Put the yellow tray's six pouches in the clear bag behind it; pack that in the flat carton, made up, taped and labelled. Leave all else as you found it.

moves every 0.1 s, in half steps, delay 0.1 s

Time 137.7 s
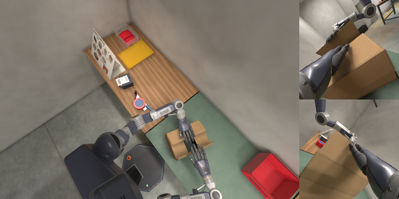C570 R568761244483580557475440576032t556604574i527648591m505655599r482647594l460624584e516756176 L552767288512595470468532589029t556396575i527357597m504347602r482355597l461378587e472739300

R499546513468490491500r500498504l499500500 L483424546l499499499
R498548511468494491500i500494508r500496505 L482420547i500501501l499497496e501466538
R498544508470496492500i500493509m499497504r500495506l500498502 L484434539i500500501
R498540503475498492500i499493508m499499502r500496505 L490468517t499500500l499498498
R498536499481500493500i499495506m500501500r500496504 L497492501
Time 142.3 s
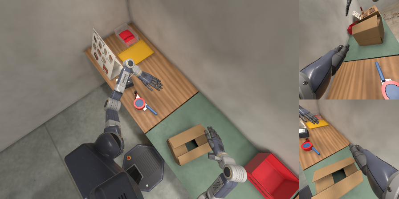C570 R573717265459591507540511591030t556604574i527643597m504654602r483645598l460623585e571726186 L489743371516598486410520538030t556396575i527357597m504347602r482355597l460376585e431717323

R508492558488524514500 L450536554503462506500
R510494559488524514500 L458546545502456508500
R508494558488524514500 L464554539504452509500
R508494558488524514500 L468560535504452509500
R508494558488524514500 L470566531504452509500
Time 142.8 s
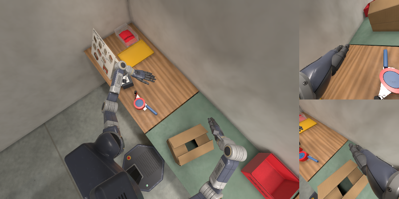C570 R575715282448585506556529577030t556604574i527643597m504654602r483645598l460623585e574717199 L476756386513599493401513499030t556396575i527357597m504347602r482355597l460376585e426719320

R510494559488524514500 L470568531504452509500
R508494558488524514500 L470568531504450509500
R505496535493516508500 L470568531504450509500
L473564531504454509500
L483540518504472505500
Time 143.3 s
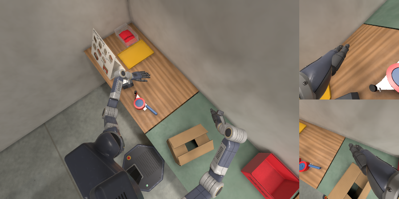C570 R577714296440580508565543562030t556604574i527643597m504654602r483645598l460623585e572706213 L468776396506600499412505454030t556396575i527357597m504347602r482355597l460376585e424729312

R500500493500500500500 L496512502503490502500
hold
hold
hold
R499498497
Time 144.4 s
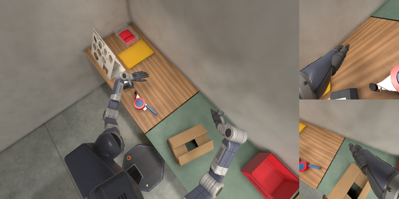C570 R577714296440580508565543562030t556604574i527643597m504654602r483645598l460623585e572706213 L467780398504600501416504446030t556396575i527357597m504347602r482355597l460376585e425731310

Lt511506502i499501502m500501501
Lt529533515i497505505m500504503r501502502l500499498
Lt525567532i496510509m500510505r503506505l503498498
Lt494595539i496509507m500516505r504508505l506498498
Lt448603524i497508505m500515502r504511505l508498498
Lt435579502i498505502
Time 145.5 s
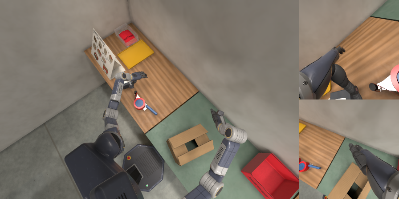C570 R577714296440580508565543562030t556604574i527643597m504654602r483645598l460623585e572706213 L467780398504600501416504446096t517536608i521371607m504369608r487369604l469375584e425731310

Rt506495503i497456514m500461518r502474515l502487510
Rt506495503i497447504m501441510r503450514l505468513
Rt506494504i498464497m501449499r503447503l507457508
Rt504496503i500483495r502461493l505464497
Ri500493496m500490497l503479494
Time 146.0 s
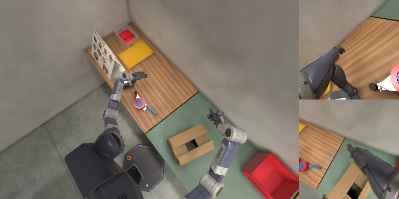C570 R577714296440580508565543562000t562599578i523587609m505596617r485597613l465592599e572706213 L467780398504600501416504446096t515536606i521371607m504369608r487369604l469375584e425731310

Rm500495497
Rl501495498
B497496500
B491486502
B483473503
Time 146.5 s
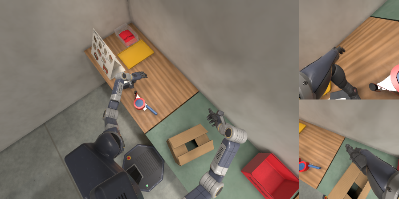C570 R577714296440580508565543562000t564596580i523580605m505584611r486579606l468569592e572706212 L467780398504600501416504446096t515536606i521371607m504369608r487369604l469375584e425731310

B475462504
L502486485 B471456505
B469453506
B470454505
B474460505
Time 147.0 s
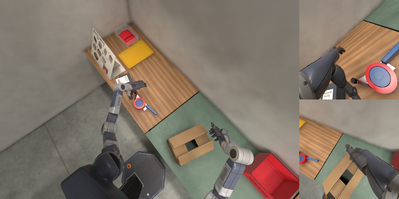C570 R578713271440579507564543563000t564596580i523580605m505584611r486579606l468568591e575706189 L465779372504600502417504445096t515536606i521371607m504369608r487369604l469375584e425731284

B480469504
B487480502
B494492501
hold
hold
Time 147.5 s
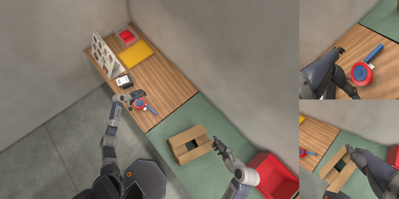C570 R579714255440579506564543564000t564596580i523580605m505584611r486579606l468568591e576706173 L465779354504600502417504444096t515536606i521371607m504369608r487369604l469375584e426731267

hold
hold
hold
hold
hold
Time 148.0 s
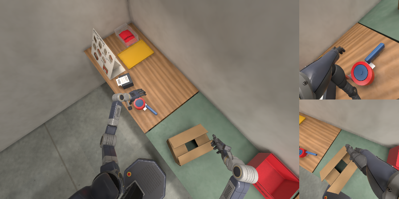C570 R578714257440580506564543564000t564596580i523580605m505584611r486579606l468568591e576706173 L465779355504600502417504444096t515536606i521371607m504369608r487369604l469375584e425731267

hold
hold
L498514496t500499500r500501502l501501501
L499528494t500496503i500502502m500502501r500503503l501502502
L499534494t500497503i500503503m500503503
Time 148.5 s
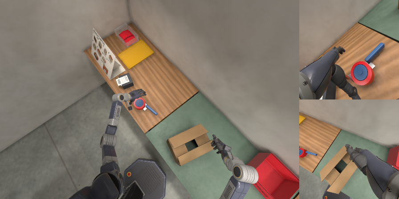C570 R578714257440580506564543564000t564596580i523580605m505584611r486579606l468568591e576706173 L464781355504600502418504444096t515536606i521370607m504369608r487370605l469375584e425731266

L498536496502500501500t500495504i500503502m500502501
L499544497t500489508i500506504m500504502
L499550497t500501500i500501501m500501501
L499552497t500497502i500503502m500502501
L499552497t500506496i500497499m500499500
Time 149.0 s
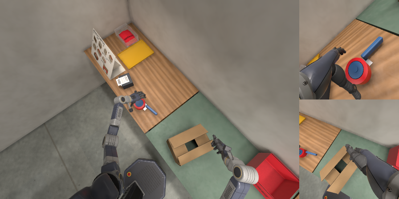C570 R578714257440580506564543564000t564596580i523580605m505584611r486579606l468568591e576706173 L464793355503600502417504444096t515528613i521376611m504374611r487372607l470377586e429733266

L499552497i500498499
L499548497
L499528497
hold
hold
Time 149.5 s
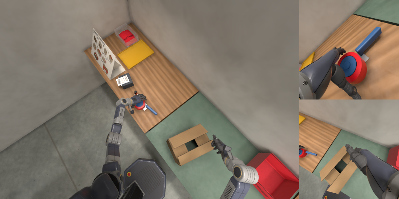C570 R578714257440580506564543564000t564596580i523580605m505584611r486579606l468568591e576706173 L464806355504600502417504444096t515533609i521374610m504373611r487372607l470377586e434732269

L500498496t500498503i500505504m500504504r500504503l500501502
L500498496t500495504r500505504l501501502
Li500505504m500505504
Lt500496502i500505504m500506504r500504504l501504504
Lt500498501i500505504m500505504r500504504l501505505
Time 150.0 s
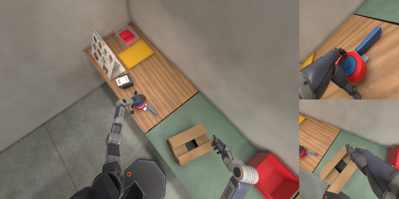C570 R578714257440580506564543564000t564596580i523580605m505584611r486579606l468568591e576706173 L464806355503600502417504444096t515530613i521378614m504377615r488377611l470378587e434732269

Li500505504m500505504r500505504
Lt500503498i500506504m500505503r500506504l501503503
Lt500504497i500501500m500506503r500507504l501503503
Li500501500m500505504r500506504l500504503
Lm500504503r500506503l500504504
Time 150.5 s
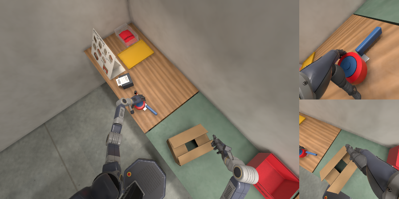C570 R578714257440580506564543564000t564596580i523580605m505584611r486579606l468568591e576706173 L464806355504600502417504444096t515530612i521383618m504385620r488384617l472384593e434732269

Lt500502499m500505503r500505503l500504504
Lm500506503r500506503l500504503
Lt500498501i500503501m500502500r500502501l500507505
Lt500487507i500509503m500505500
Lt501474512i500516505m500509500
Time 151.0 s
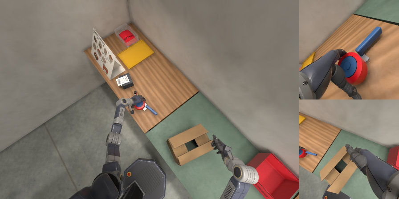C570 R578714257440580506564543564000t564596580i523580605m505584611r486579606l468568591e576706173 L464806355503600502417504444096t515532611i521384618m504390624r488393621l472393601e434732269

Lt502465512i500521506m500513501
Lt502470508
Lt501468505i499522506m500515502r500507501l500503502
Lt501464503i499524507m500516502r500509501l500505503
Lt500464502i499526507m500517501r500509501
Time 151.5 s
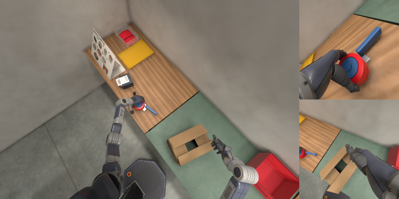C570 R578714257440580506564543564000t564596580i523580605m505584611r486579606l468568591e576706173 L464806355503600502417504444096t516511622i521394622m504397624r488393621l472397603e434732269

L500502496499500502500i499528506
L500502496i499530506
Li499532507r500506501
L500498496
L502482497
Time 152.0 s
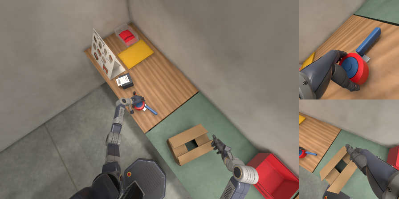C570 R578714256440580506564543564000t564596580i523580605m505584611r486579606l468568591e576706173 L464806355504600502417504444096t516510623i522388622m503397625r487402622l472401605e434732269

L502460497
L504426493t498467501i498535507m502519500e468506483
L508394491e464502482
L509384485e470496488
L511384483e476490497
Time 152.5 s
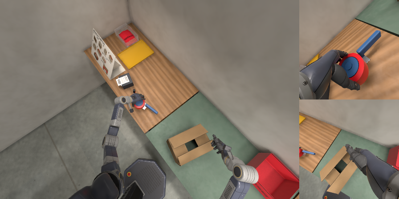C570 R578714257440580506564543564000t564596580i523580605m505584611r486579606l468568591e576706173 L465789354503600502417503444096t517509623i523388622m503395625r486401622l472401605e428734265

L511386486e481486505
L512388489t497468501i496535507r502505500e484480514
L511388490e487474518
L510386487e487470520
L509386485t496468501i496536507m503520500r503507501e490466524
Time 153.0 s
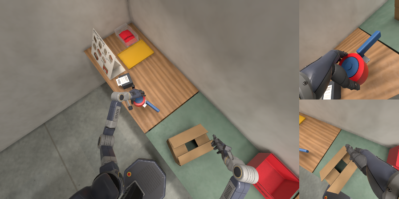C570 R578714257440580506564543564000t564596580i523580605m505584611r486579606l468568591e576706173 L468759351502600502417503444096t517509623i522388622m503395625r486401622l472401605e422730266

L509388485e490462527
L512392484e494460529
L517400480501502498500e496462526
L526416469502502497500t495469501e499474516
L535436458503504495500e501492506
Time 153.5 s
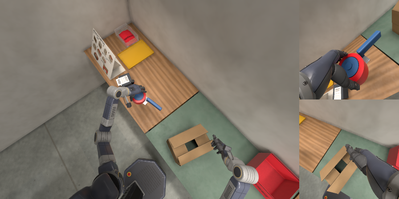C570 R578714257440580506564543564000t564596580i523580605m505584611r486579606l468568591e576706173 L472731346503600503417504444096t517509623i522388622m503395625r487401622l472401605e419720272

L543458446506506490500e504514493
L551474437508508486500e507532481
L557488432511510486500e510540473
L560494426511510486500
L561498425508508486500
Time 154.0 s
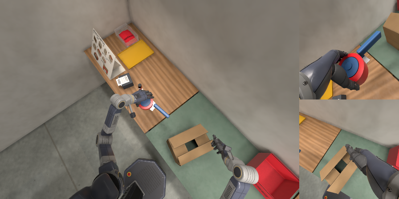C570 R578714257440580506564543564000t564596580i523580605m505584611r486579606l468568591e576706173 L486723331513599510414517451096t516509623i523388622m503395625r487401622l472401605e420725269

L562498423508510486500i495537507m504521500r503507501
L564498424511510486500
L564498424511510486500e519538465
L561498425511510486500e518534467
L561498425510508487500
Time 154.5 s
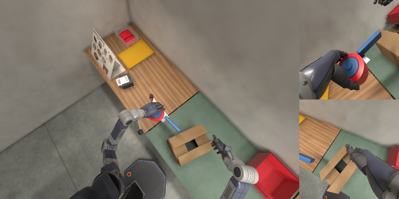C570 R578714257440580506564543564000t564596580i523580605m505584611r486579606l468568591e576706173 L504724311527595518414532461096t516509623i522388622m504395625r487401622l472401605e426738259

L564498424508510486500
L561498425509510485500
L561498425511510486500
L561498425511510486500t495470501i494537507r503507501
L561498425509510485500e526524455
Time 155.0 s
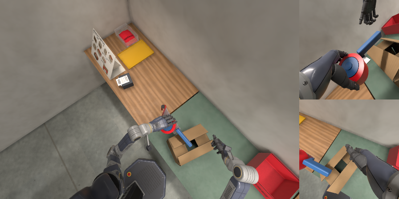C570 R578714257440580506564543564000t564596580i523580605m505584611r486579606l468568591e576706173 L522724291541588524416547473096t516509623i522388622m504395625r487401622l472401605e433747248

L561498425509510485500e523520455
L561498425511508486500
L558498430510508487500
L535498456505506492500
L508498484
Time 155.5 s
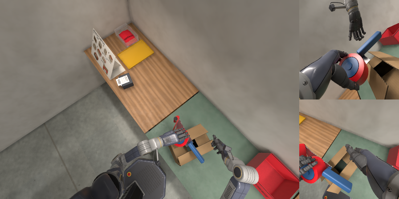C570 R578714256440580506563543564000t564596580i523580605m505584611r486579606l468568591e576706173 L539724272553580528420558484096t515509623i522388622m504395625r487401622l472401605e441753234

L497498498
hold
hold
Lt496471501i493538507r504507501
hold
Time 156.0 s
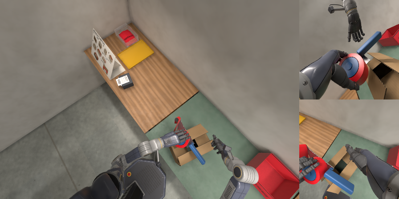C570 R578714257440580506564543564000t564596580i523580605m505584611r486579606l468568591e576706173 L539724272554580528421559484096t515509623i522389622m504395625r487401622l472401605e441754233

L497498498
hold
hold
L497496498
hold
R483516494503496502500
